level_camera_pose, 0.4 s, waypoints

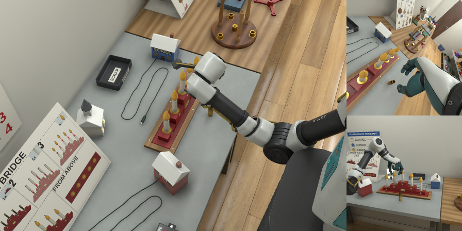R 108 1030 878, 0 100 0, 19 0 98, 36, tips 15 22 124, 24 72 125, 6 73 125, -10 40 66, -21 39 60. Base. Camera 1236, 0 81 59, 100 0 0
R527758469500600500519500598036t500500500i500500500m500500500r500500500l500500500 B500500500

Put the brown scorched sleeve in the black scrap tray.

R534769474500600500470500596038t500498500i500502500l501500499
